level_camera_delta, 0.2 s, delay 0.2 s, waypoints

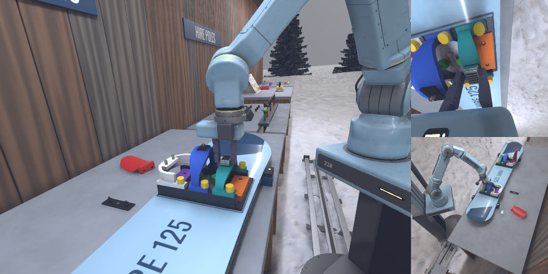R 47 196 444, 0 100 1, 92 1 -39, 28. Base. Camera 325, -2 30 95, 100 7 0

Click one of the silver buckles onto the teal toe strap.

R501497500500500499500 B500500501
